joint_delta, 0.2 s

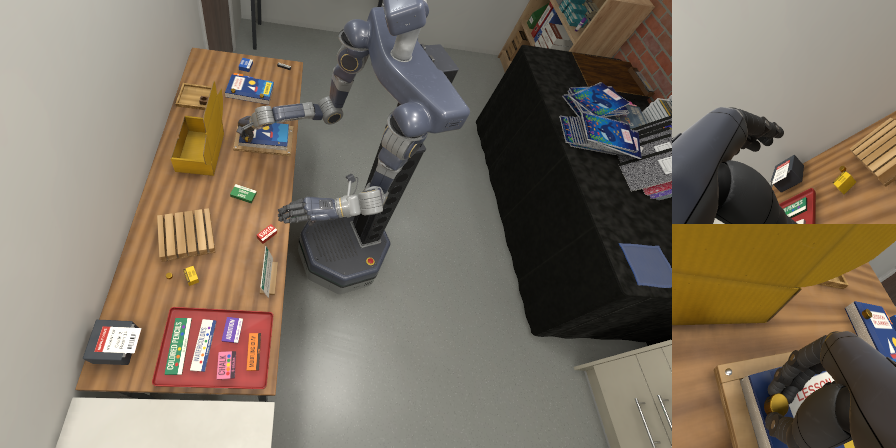R joints 39 13 -44 87 -26 -84 72, 467 -318 53, -1 0 -100, 41 -91 0, 13, tips 14 32 124, 24 59 125, 7 60 125, -9 40 60, -21 40 54. L joints 29 9 17 127 54 -85 -39, 439 299 329, 56 -14 -82, -79 20 -57, 96, tips 15 12 123, 21 -106 124, 4 -106 125, -13 -107 122, -28 -104 102. Torso joints 666. Base. Camera 673 878 1322, -29 -45 -85, -93 34 14

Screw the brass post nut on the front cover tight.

R450539515460507427614487t505528488i498487495m498485493r500500498l500500499 L500500500500500500500500
